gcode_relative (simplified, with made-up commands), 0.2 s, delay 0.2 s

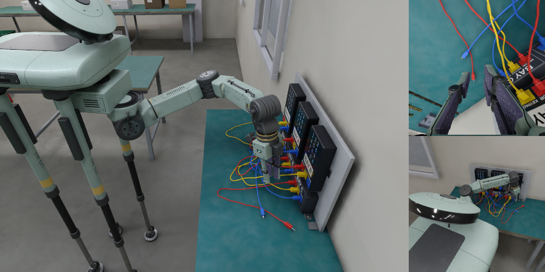R 774 -133 160, 18 -11 -98, 64 77 3, 25. Base. Camera 673 -767 777, -15 79 -59, 99 17 -2

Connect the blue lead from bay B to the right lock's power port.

G91 G1 X-0.6 Y-4.9 Z-38.8 A0.0 B-0.2 C-11.3 S24.9
